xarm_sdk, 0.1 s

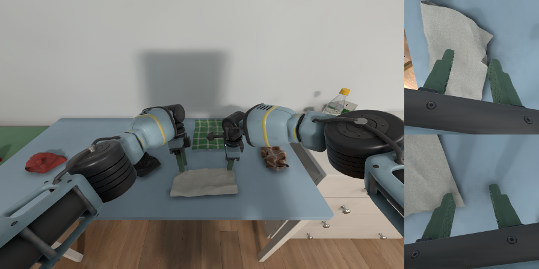R 619 -115 822, 0 -1 -100, 100 1 0, 45. L 581 76 849, -44 -16 -88, 90 -7 -44, 45. Base. Head 0 40. Camera 191 0 1339, 77 0 -64, 0 -100 0
right.set_servo_cartesian([619.3, -114.8, 821.6, 180.0, 0.4, 90.6])
right.set_gripper_position(351)
left.set_servo_cartesian([581.2, 76.3, 848.7, -153.8, 10.0, 90.4])
left.set_gripper_position(350)
base.move(0.0, 0.0, 0.0)
head.move(0.0, 40.0)

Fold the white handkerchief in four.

right.set_servo_cartesian([627.3, -114.8, 821.6, 180.0, 0.4, 90.6])
left.set_servo_cartesian([581.4, 76.7, 850.1, -153.8, 10.0, 90.4])
